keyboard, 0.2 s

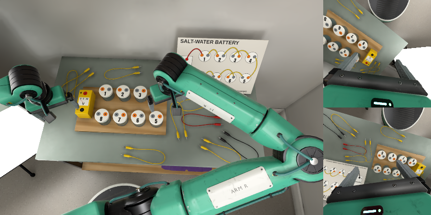R 27 693 302, 0 100 -1, -93 0 -37, 110. L -357 714 277, 0 100 0, -93 0 -37, 110. Base. Camera 1062, 1 93 38, 100 -1 0

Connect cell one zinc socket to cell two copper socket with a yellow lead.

B 25 -12 2.4
